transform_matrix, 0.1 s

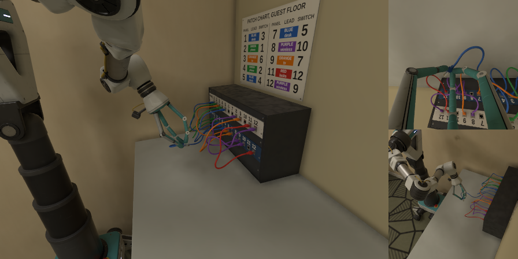R 499 -102 960, 44 -21 -87, 60 79 12, 7, tips 0 -21 198, 4 1 200, -5 1 199. Base. Camera 395 -685 1262, 22 89 -40, 96 -27 -6
matrix: -0.664 0.605 0.439 0.499 0.580 0.788 -0.206 -0.102 -0.471 0.118 -0.874 0.960; gripper: 0.007; thumb: 0.000 -0.021 0.198; index: 0.004 0.001 0.200; middle: -0.005 0.001 0.199
base: 0.000 0.000 0.000

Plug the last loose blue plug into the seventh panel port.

matrix: -0.753 0.432 0.497 0.503 0.428 0.895 -0.130 -0.075 -0.500 0.114 -0.858 0.980; gripper: 0.012; thumb: 0.000 -0.013 0.196; index: -0.011 -0.006 0.193; middle: 0.009 -0.005 0.193
